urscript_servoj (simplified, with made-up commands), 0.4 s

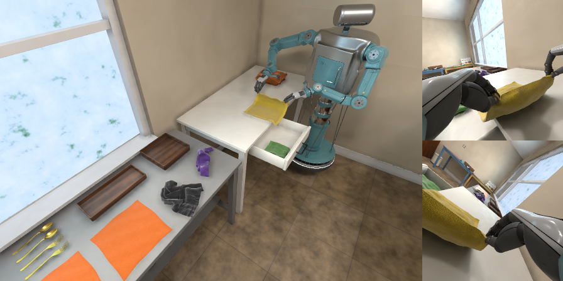R joints 32 70 -56 117 2 -36 73, 494 -309 901, 36 6 -93, 92 14 36, 0, tips 18 45 122, 22 56 126, 5 51 123. L joints 16 12 -60 109 -33 -51 91, 426 -79 896, 37 -59 -71, -92 -14 -37, 0, tips 16 -47 121, 22 -54 125, 4 -53 124. Torso joints 341. Base. Camera 1660 834 1759, -40 -65 -65, -83 55 -4
right: servoj([0.5517, 1.2254, -0.9807, 2.0354, 0.0411, -0.6282, 1.2721])
right: rq_move(255)
right: set_thumb([0.018, 0.045, 0.122])
right: set_index([0.022, 0.056, 0.126])
right: set_middle([0.005, 0.051, 0.123])
left: servoj([0.2877, 0.2049, -1.0406, 1.9057, -0.5725, -0.8911, 1.5800])
left: rq_move(255)
left: set_thumb([0.016, -0.047, 0.121])
left: set_index([0.022, -0.054, 0.125])
left: set_middle([0.004, -0.053, 0.124])
set_torso([0.341])
set_base([0.000, 0.000, 0.0000])

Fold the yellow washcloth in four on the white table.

right: servoj([0.4417, 1.2519, -0.9608, 2.0492, -0.0746, -0.6194, 1.3739])
right: set_thumb([0.021, 0.077, 0.102])
right: set_index([0.019, 0.028, 0.111])
right: set_middle([0.005, 0.043, 0.118])
left: servoj([0.2367, 0.2028, -1.0760, 1.8769, -0.6431, -0.8588, 1.6331])
left: set_thumb([0.020, -0.077, 0.103])
left: set_index([0.019, -0.029, 0.112])
left: set_middle([0.005, -0.043, 0.118])
set_base([0.000, 0.000, 0.0002])
